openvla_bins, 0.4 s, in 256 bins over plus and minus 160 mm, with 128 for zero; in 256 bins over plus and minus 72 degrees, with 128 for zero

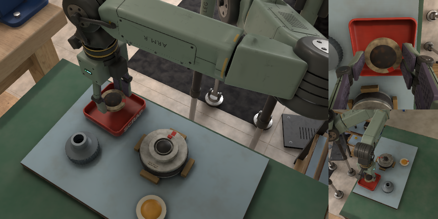R -116 -29 720, 0 57 82, 60 -66 46, 55. Camera 652, -1 -57 -82

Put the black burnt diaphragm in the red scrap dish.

128 139 144 128 128 128 105
